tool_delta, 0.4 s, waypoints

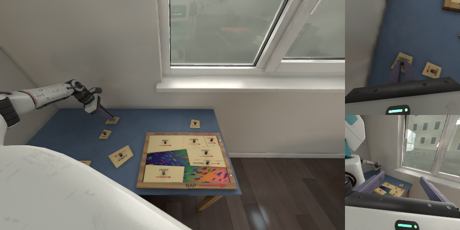R 435 64 -89, -47 13 87, 88 8 46, 128. L -387 560 518, 32 94 12, 35 0 -94, 12. Base. Head 26 46. Camera 588, 0 72 70, 100 0 0

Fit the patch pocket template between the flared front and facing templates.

R500500500 L530514458503500494488 B500500500 E499499
